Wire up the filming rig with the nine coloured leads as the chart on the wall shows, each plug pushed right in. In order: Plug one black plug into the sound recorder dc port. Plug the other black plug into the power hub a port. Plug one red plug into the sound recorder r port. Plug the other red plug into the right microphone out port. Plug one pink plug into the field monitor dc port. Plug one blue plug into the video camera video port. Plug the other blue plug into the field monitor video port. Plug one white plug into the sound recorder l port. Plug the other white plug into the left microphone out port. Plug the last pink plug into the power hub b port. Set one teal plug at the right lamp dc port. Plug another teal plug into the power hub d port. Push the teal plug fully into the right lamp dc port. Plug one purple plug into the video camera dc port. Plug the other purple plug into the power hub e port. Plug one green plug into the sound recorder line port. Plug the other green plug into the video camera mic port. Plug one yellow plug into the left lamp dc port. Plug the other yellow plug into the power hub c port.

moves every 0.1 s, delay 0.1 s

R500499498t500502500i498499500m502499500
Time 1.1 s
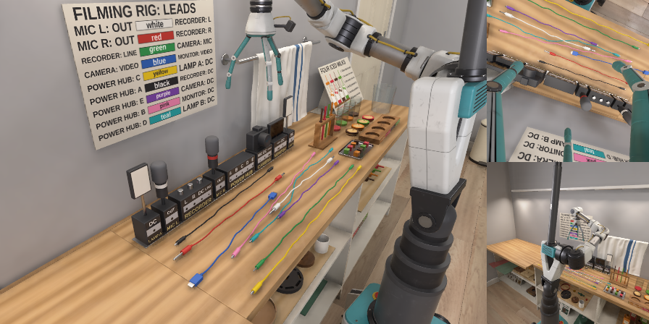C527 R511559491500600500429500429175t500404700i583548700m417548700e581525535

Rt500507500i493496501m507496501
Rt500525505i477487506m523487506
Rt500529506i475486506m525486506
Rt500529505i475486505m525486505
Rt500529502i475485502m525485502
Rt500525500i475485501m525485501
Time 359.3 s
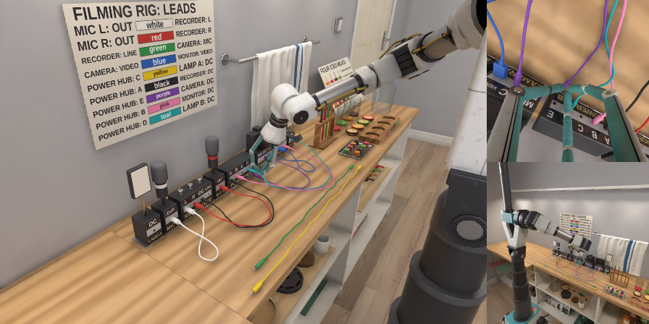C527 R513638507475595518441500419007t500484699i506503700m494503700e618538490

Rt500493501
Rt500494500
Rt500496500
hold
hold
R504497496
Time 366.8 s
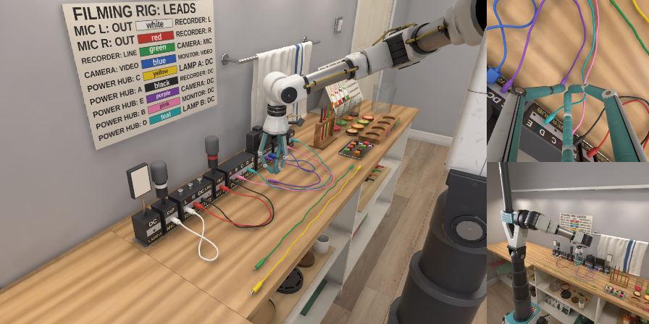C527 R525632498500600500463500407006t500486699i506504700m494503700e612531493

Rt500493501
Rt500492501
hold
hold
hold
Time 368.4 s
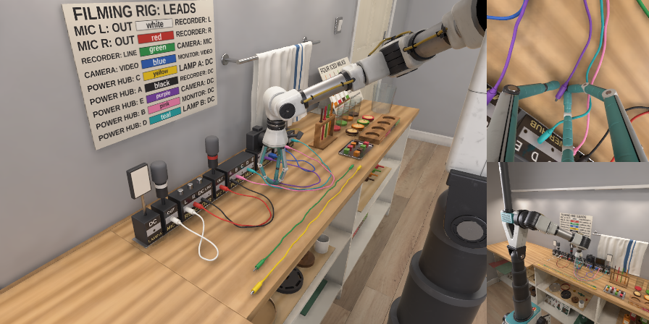C527 R525644498500600500463500407012t500476700i506503700m495503700e610536491

Rt500499499m500502500
Ri498501500m499502500
Rt500503500i497499500m502499500
Ri496498500m503498500
Rt500504500
Rt500505500m503499500
Rt500505500
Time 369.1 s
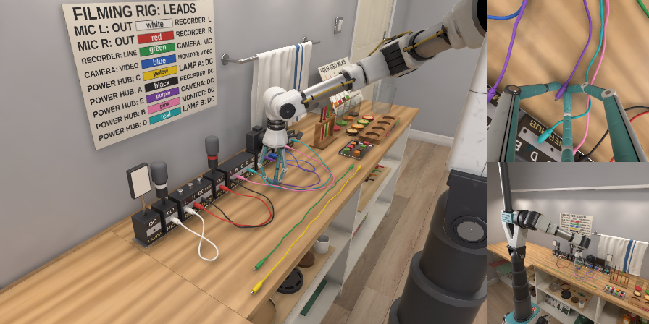C527 R525644498500600500464500407009t500479699i505502700m495502699e610536491

Rt500501500i498500500m502500500
R501502499t500505498i490495496m510495496
R501499499t500511496i482491492m517491492
R501494499t500515494i478488489m522488489
R501484499m521489490
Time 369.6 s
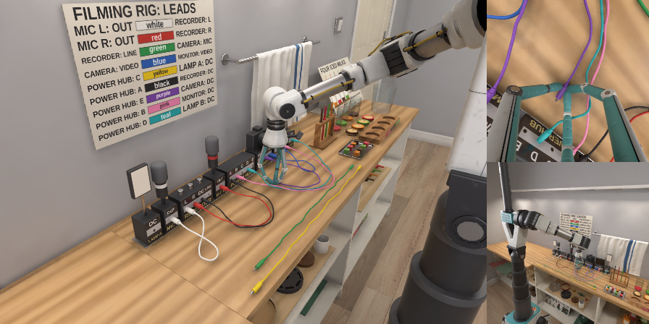C527 R525644498500600500464500407005t500482699i504501699m496501699e610536491

R500474499t500514496
R500472498t500514496
R501476498
R500484499
hold
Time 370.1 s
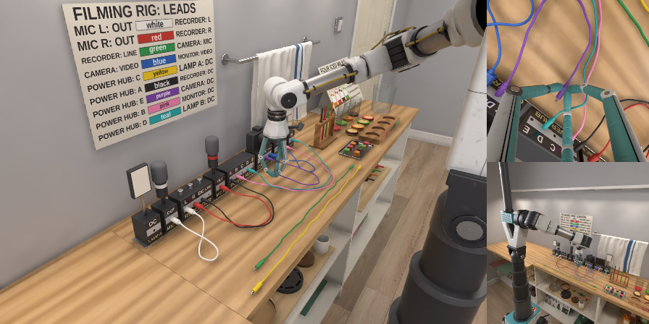C527 R525635498500600500463500407004t500483698i504501699m496501699e612533492

hold
hold
R497499501502505505500
R494500504505509511500
R490501508509515517500
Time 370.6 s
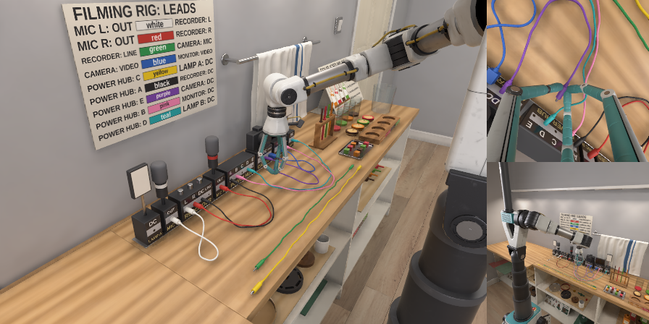C527 R525633499499600501462500407004t500483698i504501699m496501699e613532493

R486501510511517520500
R484505510509514517500
R484508509506508511500
R486509508
R489507506e491503499
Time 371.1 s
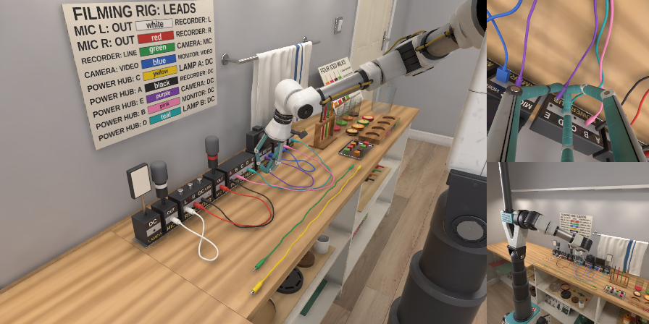C527 R516636505476596516443500418004t500483698i504501699m496501699e620537491

R494504503
hold
hold
hold
R499498500501500501500
R498498502
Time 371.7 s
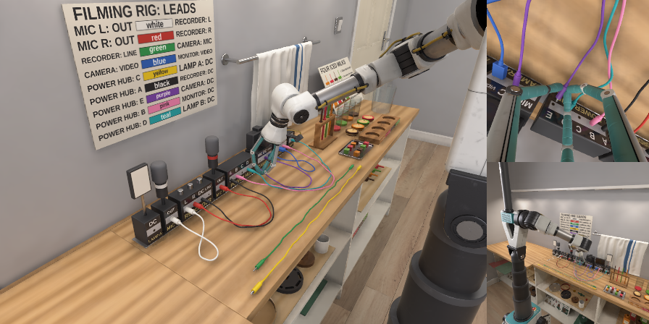C527 R514638506476595517443500418004t500483698i504501699m496501699e618537491

R496498503
R495499503501500501500
R495499502
R497499501
R498498501
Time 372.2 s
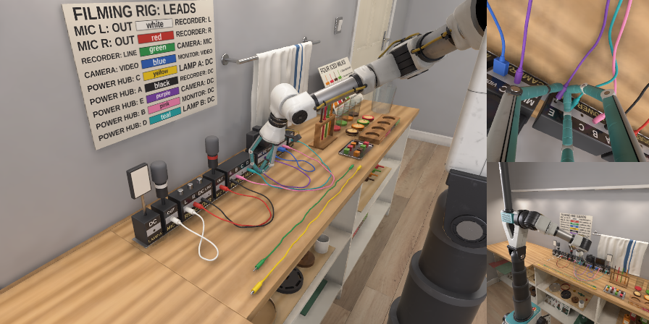C527 R512638508474595518443500418004t500483698i504501699m496501699e617537490

hold
R499498500
hold
hold
R499497499
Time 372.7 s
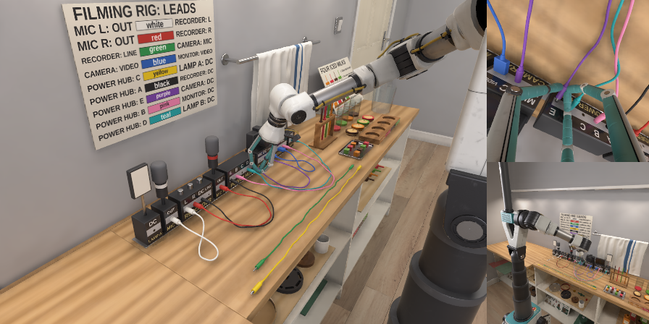C527 R512638508474595518443500418004t500483698i504501699m496501699e617538490

R499497499500501500500
R499496499501501501500
R499495499501502501500
R499494499501501501500
R499494500501501501500
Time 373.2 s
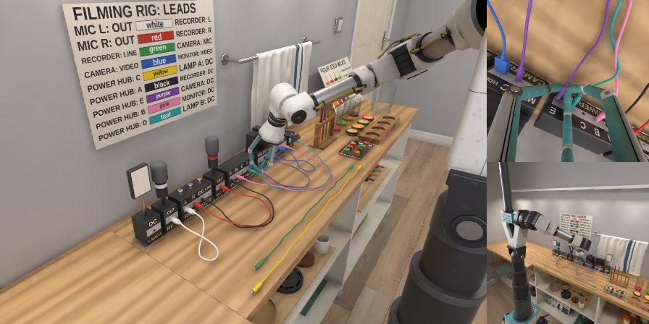C527 R512637508474595519442500419004t500483698i504501699m497501699e617538490

R499495500
R499496500501500501500
hold
hold
Rt500494500i501502501m497503501
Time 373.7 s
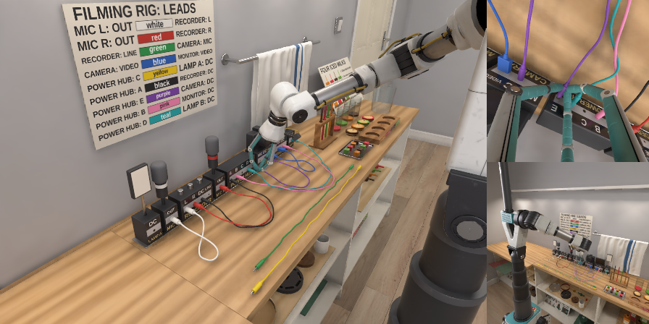C527 R512636509473594520441500419004t500483698i505501699m497501699e618537490

hold
Rt500495499i501503500
Rt500494501
Rt500497501
hold
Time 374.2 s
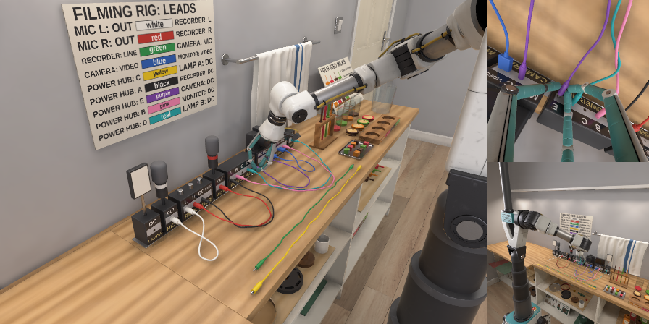C527 R511636509473594520441500419012t500477697i506503700m494503700e617537490

hold
Rt500499501
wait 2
R501499498501500501500
R501499497502500503500
R503501496505499507500
R504503495508499511500
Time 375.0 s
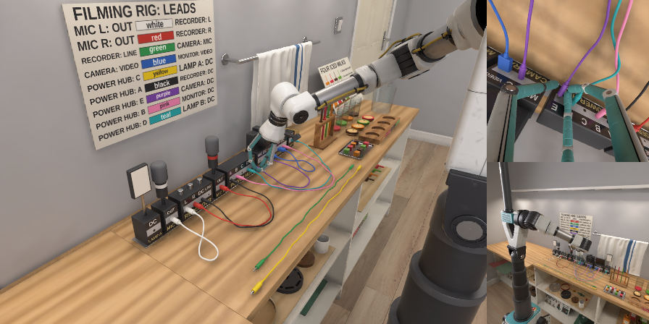C527 R511636509471593521441500419014t500474700i506503699m494503700e620538490

R505504495508499511500
R504503495506499509500
R501501497504499506500
hold
hold
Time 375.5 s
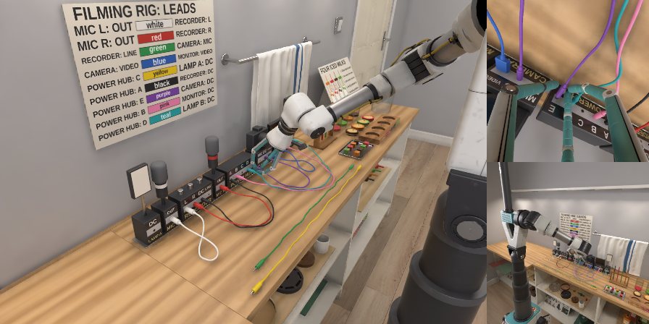C527 R512637508459586529442500418014t500474700i506504699m494503700e627541488

hold
R501498500t500503500i498499500m503498500
Rt500505500i496498500m504498500
R502498501t500505500
Rt500505500
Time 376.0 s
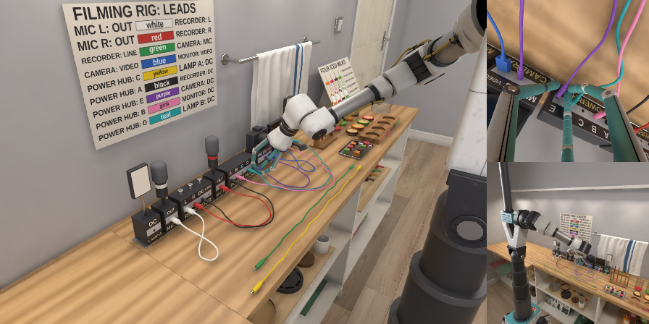C527 R512637508458586530443500418010t500478700i506503700m495502700e627541488

R501498500t500505500
R500497500t500505500
R499495499500501500500t500503499i494497497m507496497
R499494499t500509496i486492493m515492493
R498495499500501500500t500515494i479488489m522487489
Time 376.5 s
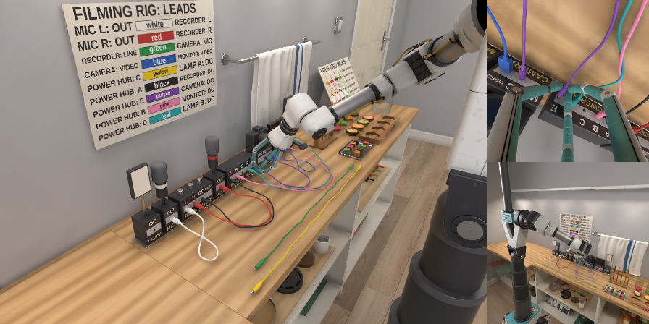C527 R512636509458586530442500419007t500482700i505502700m496502700e627541488

R498496500500501500500t500516494i477488489m523487488
hold
R498498500
hold
hold
